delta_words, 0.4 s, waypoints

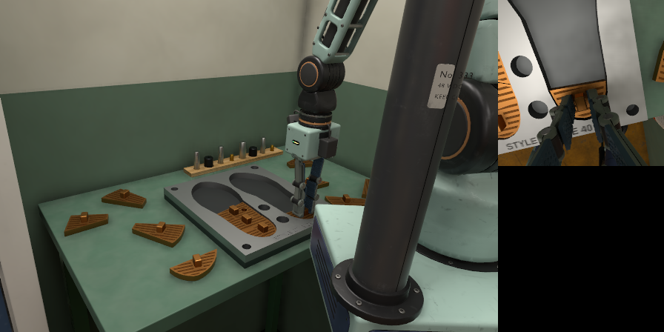R 140 386 706, 0 100 0, 78 0 63, 20. Base. Camera 1284, 2 39 92, 100 -5 0

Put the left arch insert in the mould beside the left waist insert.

R right 3 up 22 away 2 tipaway 0 B500500500
